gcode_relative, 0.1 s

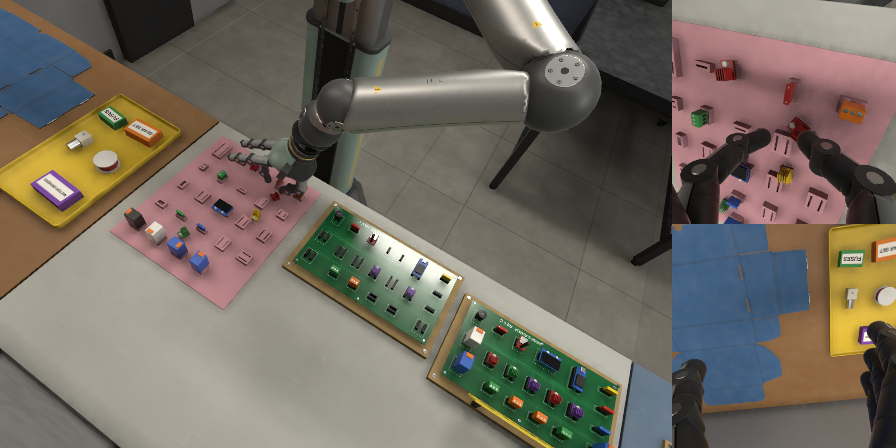R 536 -448 333, 0 0 -100, 0 100 0, 126, tips 0 -75 145, 23 74 147, 0 74 147, -23 74 147. L 383 154 51, 5 -36 -93, -13 92 -36, 21, tips 0 20 145, 23 -102 129, 0 -18 147, -23 -103 129. Base. Camera 795 484 728, -51 -21 -84, -56 82 13

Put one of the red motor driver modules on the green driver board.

T2 G91 G1 X2.1 Y2.4 Z-5.3 A0.0 B0.0 C-5.0 S20.4
